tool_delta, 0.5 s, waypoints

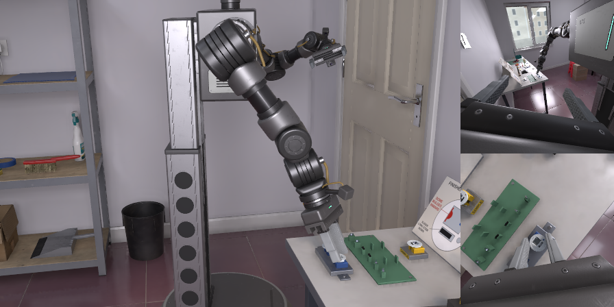R 230 546 1026, 36 90 -22, -52 0 -86, 33. L 355 209 1888, -18 7 -98, -91 36 20, 110. Base. Camera 588, -1 29 96, 100 3 0

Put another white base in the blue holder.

R500500501500500500515 L500500500 B500500500
